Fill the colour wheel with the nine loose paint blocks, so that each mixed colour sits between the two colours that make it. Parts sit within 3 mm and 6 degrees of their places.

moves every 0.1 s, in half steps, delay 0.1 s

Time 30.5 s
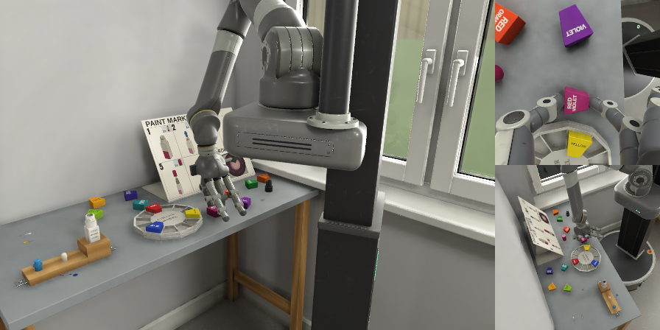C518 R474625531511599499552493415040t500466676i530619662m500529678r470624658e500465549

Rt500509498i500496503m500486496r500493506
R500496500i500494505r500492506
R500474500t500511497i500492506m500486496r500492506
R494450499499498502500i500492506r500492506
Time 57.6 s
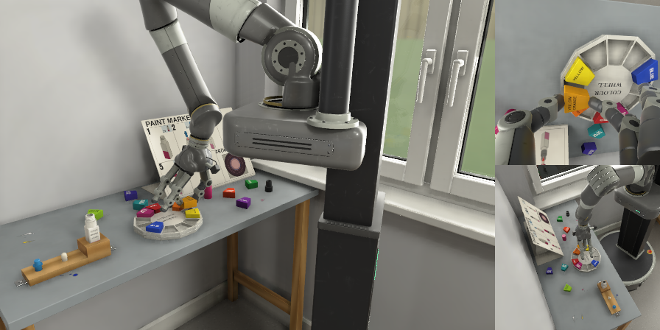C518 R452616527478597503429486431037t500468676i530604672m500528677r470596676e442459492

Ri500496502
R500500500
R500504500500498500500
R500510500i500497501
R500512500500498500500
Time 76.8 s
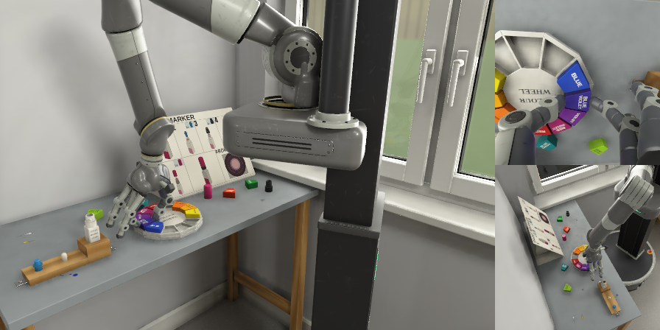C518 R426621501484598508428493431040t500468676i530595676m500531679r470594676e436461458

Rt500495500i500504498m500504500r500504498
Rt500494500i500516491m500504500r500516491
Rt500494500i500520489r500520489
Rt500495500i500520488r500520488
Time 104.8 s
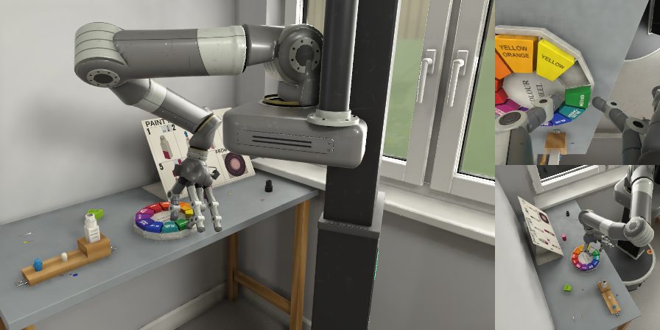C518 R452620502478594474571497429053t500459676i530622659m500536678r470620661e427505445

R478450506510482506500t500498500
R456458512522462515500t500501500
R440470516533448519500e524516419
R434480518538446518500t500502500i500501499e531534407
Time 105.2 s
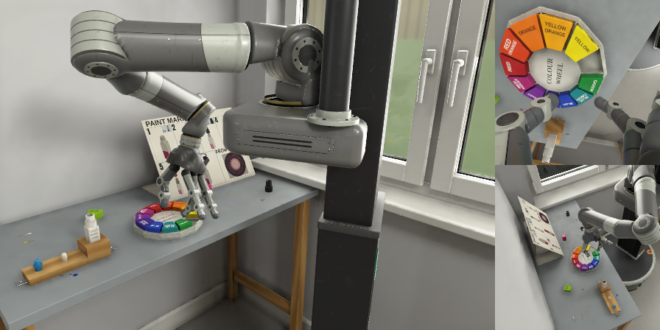C518 R443610504475595482586513451058t500457676i530623658m500539678r470625657e431503433

R434486515541446517500e540550407
R433490517542444515500i500502498e543558414
R433492519544442512500e547564423
R432496518542442511500e548574437
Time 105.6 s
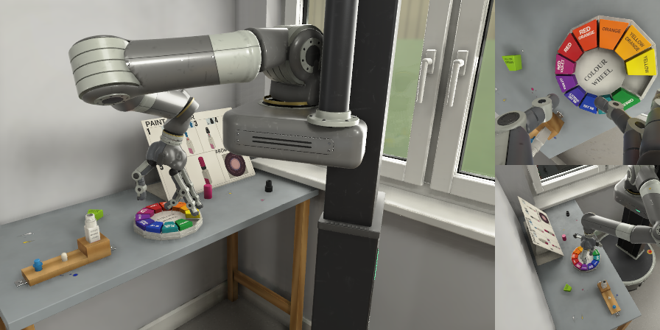C518 R430608508470595498595530492058t500458676i530623659m500539678r470625657e437511418

R432498518540442507500e546580453
R428500521536442505500e530562476
R425502521535438504500e508526498
R427502522531436502500e493508512
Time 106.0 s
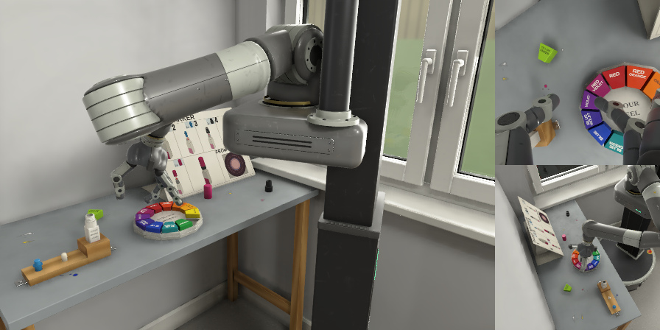C518 R414607512464593510585529544058t500458676i530623659m500539678r470625657e446526408

R426502524528436500500e484508528
R423506525523434500500e475506539
R425510526521434500500e475512543
R428512525521436500500e477516547
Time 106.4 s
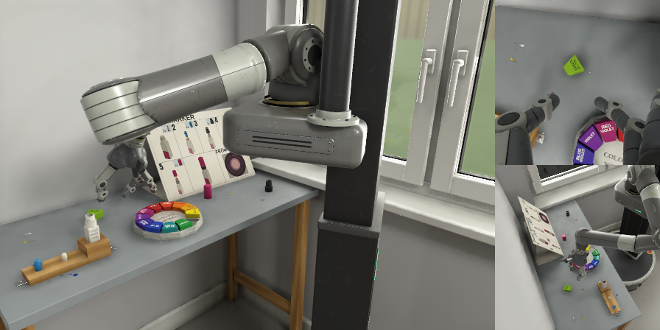C518 R395609518459591508546513588058t500458676i530623659m500539678r470625657e441529417

R435514520520442502500e481516545
R443516518519450504500e486514536
R456522516517462503500e490512529
R468526511512474503500e491500520
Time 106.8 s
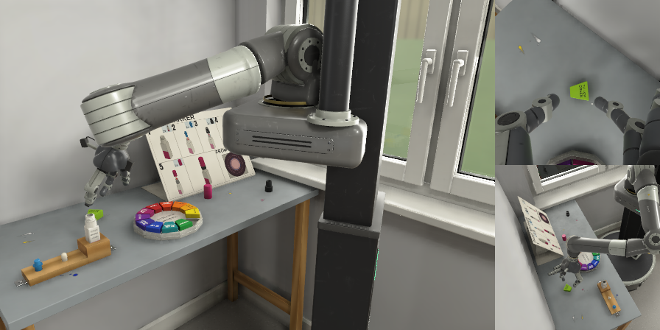C518 R382612522456590504508500600058t500458676i530623659m500539678r470625657e437532425

R483520506508486502500e494496510
R495510501e498500503
hold
R502500501500500500500
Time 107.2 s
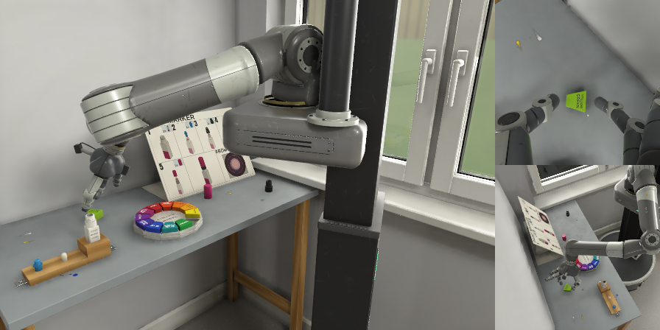C518 R380615522455589504502497600058t500458676i530623659m500539678r470625657e437532427

Ri500502498m500499500
R500508500t500501500m500497500
R499522502t500505499i500500499m500492498r500497503
R499532502t500501500i500502498m500498500r500499500e501512505
R500536500t500505500i500502498m500494499r500498502e501508505
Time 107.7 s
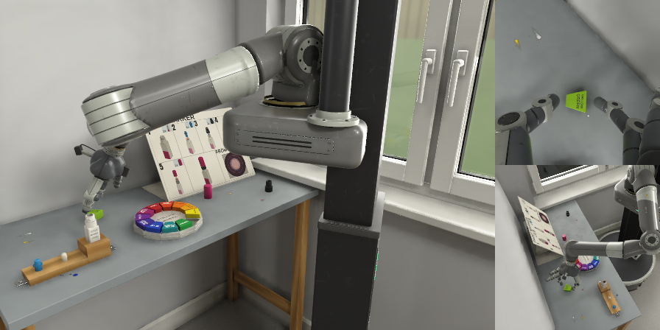C518 R380618523455589504502497600051t500460675i530621661m500534677r470624658e437533428

R502532501t500503501i500505496m500501501r500501499e500504504
R500524500t500503500i500504496m500496500r500502498e497498505
R500514500t500506499i500500499m500491498r500499501e497494501
Rt500505500i500502498m500496500r500503498e500498500
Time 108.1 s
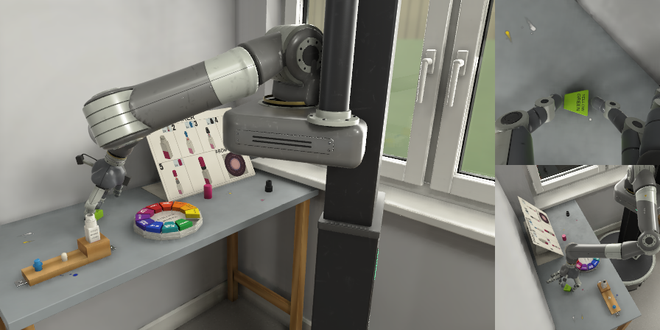C518 R380624523455589504502497600047t500463676i530623659m500533678r470622659e436534429

Rm500496500
Rt500500501m500501501
Rt500503499i500498502m500493498r500500499
Rt500506498i500493506m500488497r500496504
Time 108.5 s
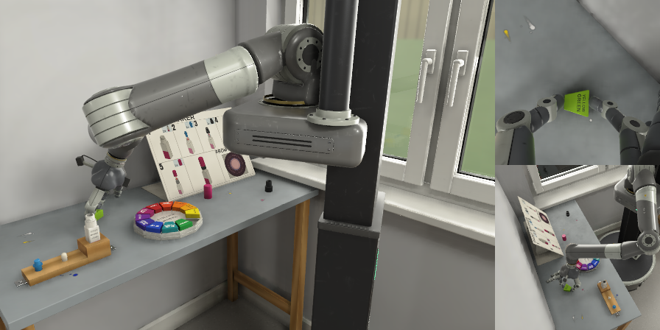C518 R380625523455589504502497600040t500466676i530625657m500529678r470623659e436533429

Rt500508498i500493506m500486496r500492507
Rt500510497i500492506m500486496r500492506
R503482499500502500500i500492506r500492506
R503458499i500492506r500493505
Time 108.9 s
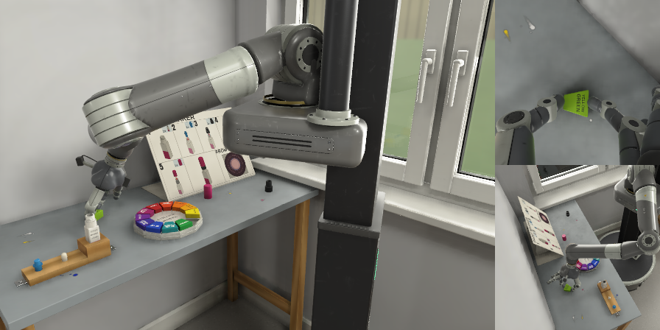C518 R380624523455589504502497600037t500467676i530616664m500527677r470614666e436533429

R524444495497516498500i500492505r500492505
R557444489490538494500t500509498i500492505m500486496
R586454483486556492500i500492505r500495503
R600468479483566493500i500492505r500495503
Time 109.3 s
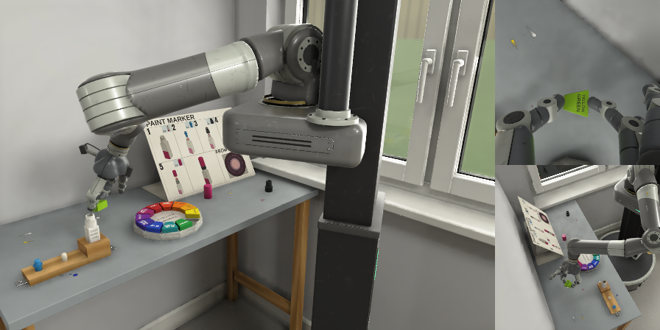C518 R389613521458590508522501598036t500467675i530607670m500527677r470606671e437521421

R604482479485570494500i500492504r500495503
R606488480488570493500e523456453
R605492478491570492500
R604496479496572491500i500496502
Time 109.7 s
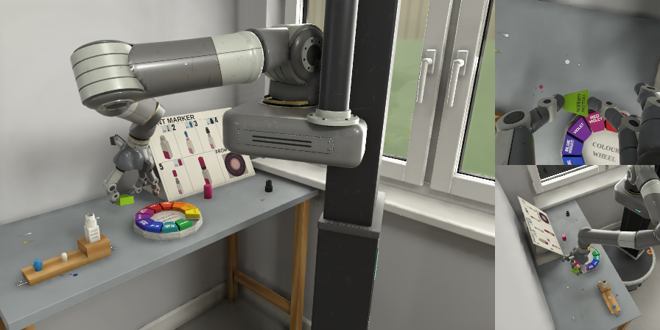C518 R409609518467593517563509577036t500467675i530598675m500527677r470602674e440512413

R602500480500572488500
R599502481504572486500
R596506482509570484500e535472456
R592510481514566487500e536482458
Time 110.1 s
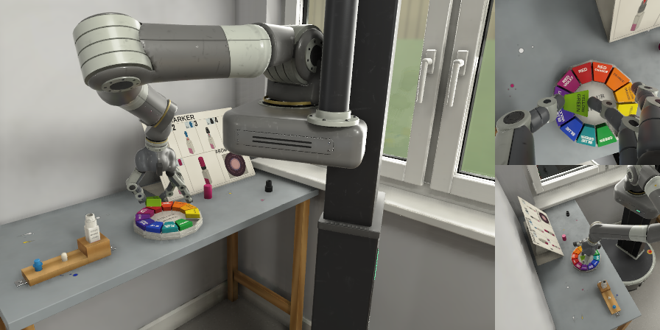C518 R432609513486595529594504533037t500467675i530595676m500527677r470601674e446502404

R583514484517560491500e530490469
R573520486516552493500
R556524491515540495500
R539528493511528497500
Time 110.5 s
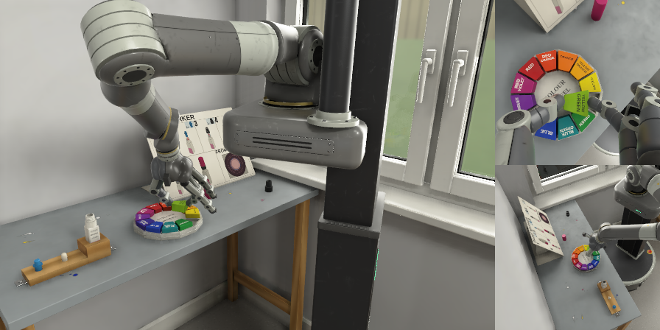C518 R452612510509591540599497484036t500467675i530595677m500527677r470601674e453500396

R524522495506516497500
R508510498
hold
hold
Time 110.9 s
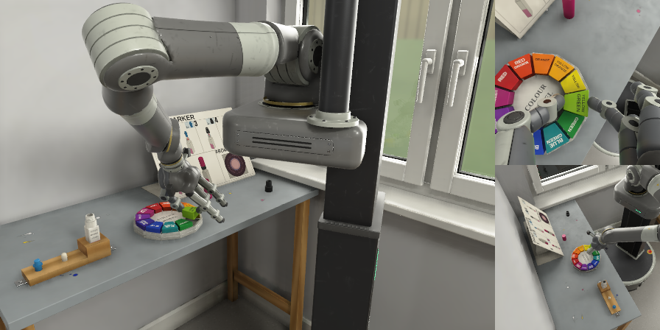C518 R456616509515589543596497474036t500467675i530595677m500527677r470601674e453501396

hold
R502504501
R502508501500502500500
R501510498
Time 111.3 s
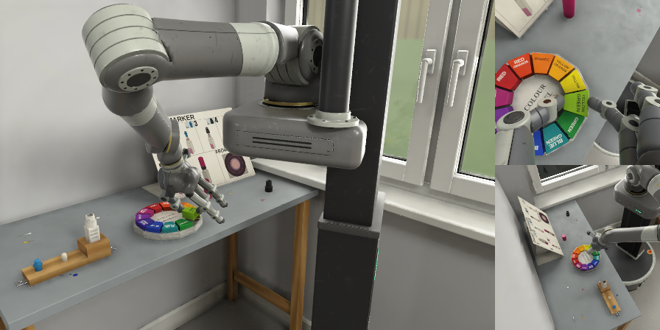C518 R456617509515589543596496473036t500467675i530595677m500527677r470601674e453502396

R501510498
R500510500
R500510500
R500510500
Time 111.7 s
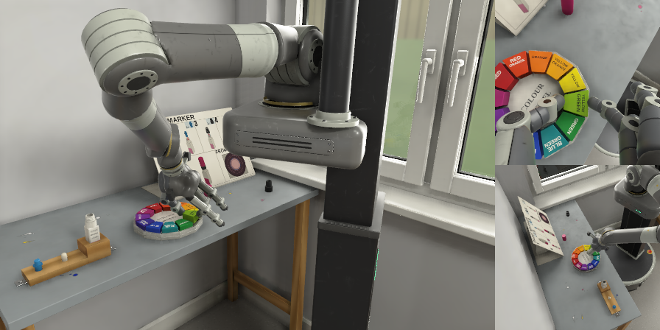C518 R457619509515589543596496473036t500467675i530595677m500527677r470601674e453503396

R500510500
R500512500
hold
hold
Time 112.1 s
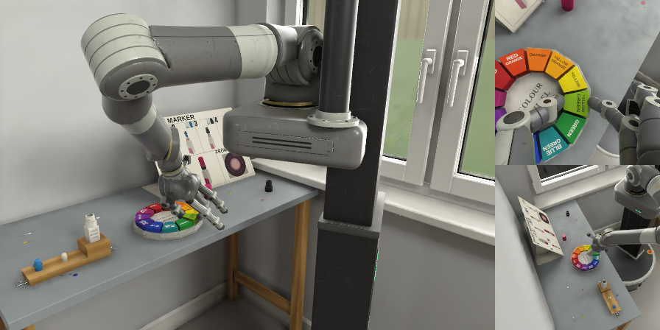C518 R456621509515589543596497473036t500467675i530595677m500527677r470601674e452505397

R500500500
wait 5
Rt500505499m500493498
Rt500501500m500499500
Rt500498500m500501500
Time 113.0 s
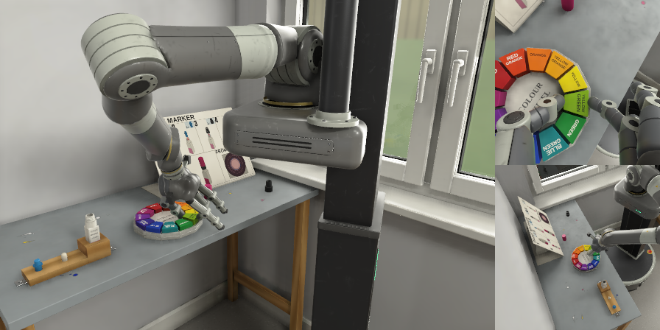C518 R456621508515589543596496473037t500467675i530595677m500527677r470601674e452505397

Rt500497500m500502500
Rt500495500m500503500
Rt500496500
hold
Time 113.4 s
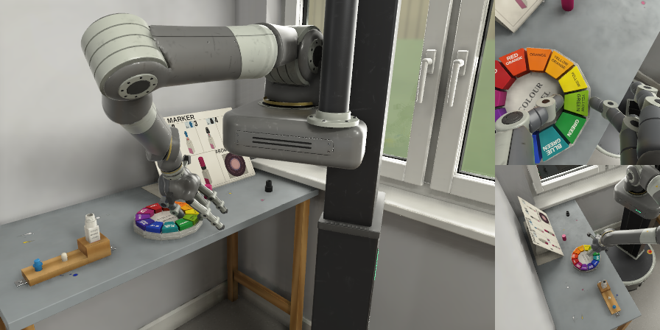C518 R456621508515589543596496473045t500463675i530595677m500531678r470601674e452505397

Rt500497500
R502488501t500493500i500511494m500507500r500509495
R502466501t500492500i500517491r500514491
R500444500t500497500i500519489m500507500r500517488
R497426501i500516489
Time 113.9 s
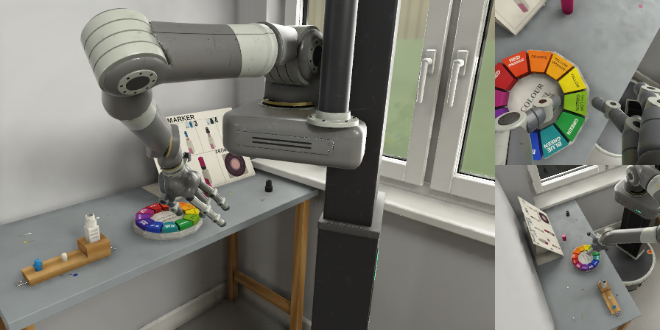C518 R457616508515589543596496473056t500457675i530606671m500537678r470611668e453499396

R494414503t500494500i500512490m500509500r500509493e519440490
R488408505t500486500i500511491m500517500e524444491
R477410508t500479500m500523500e522446494
R466418510r500505496e517458494
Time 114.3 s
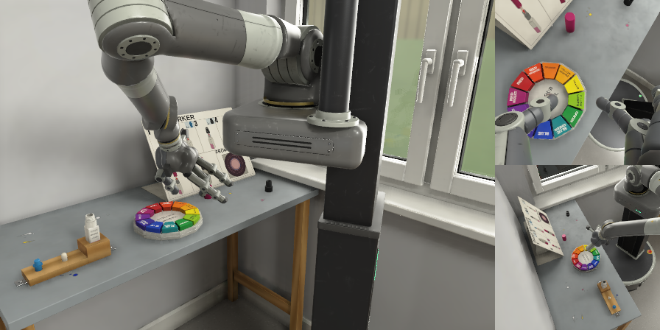C518 R455599509515589543596497473068t500453675i530620661m500545678r470618663e457488395

R457438514m500510500r500505495e505478503
R452466516r500504496e491496511
R454494515t500497500r500504496e484510512
R469516510e482518511
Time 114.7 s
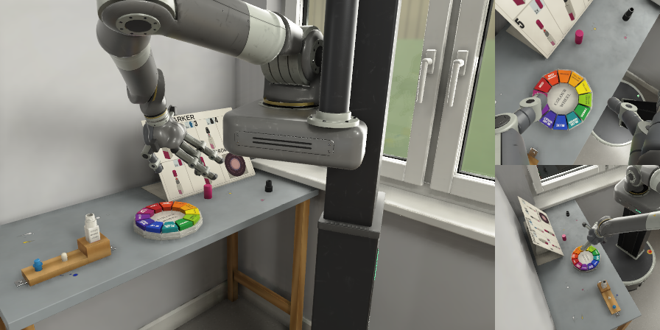C518 R445586512515589543596496473102t500437675i530624657m500562678r470621661e457483396

R485522505e487516506
Re494508506
hold
hold
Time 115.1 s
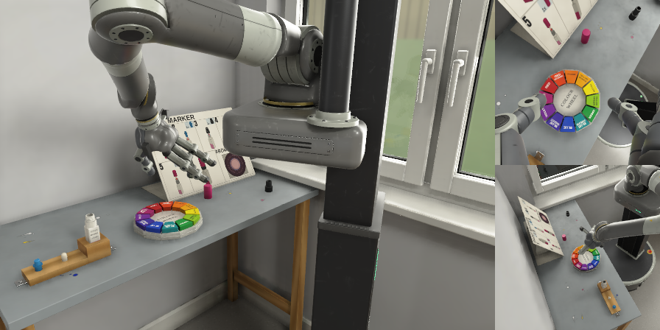C518 R442589513516589543596496473103t500435676i530624657m500562678r470621660e455485397

hold
hold
R500500500
hold
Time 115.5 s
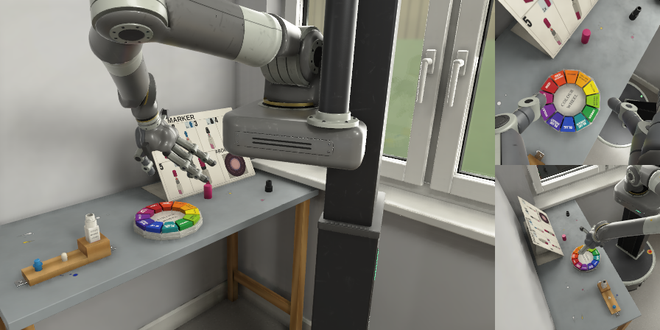C518 R442589513515589543596496473103t500435676i530624657m500562678r470621660e455485397

hold
hold
hold
hold
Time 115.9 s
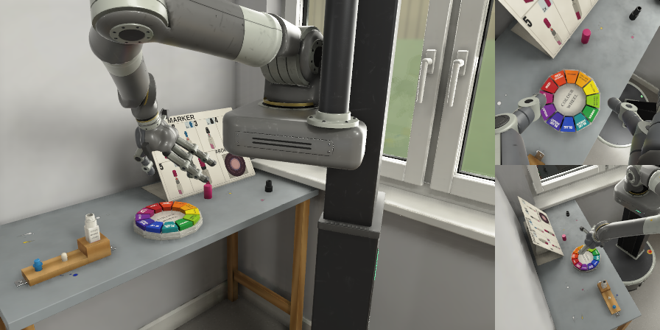C518 R442589513515589543596496473103t500435676i530624657m500562678r470621660e455485397

done
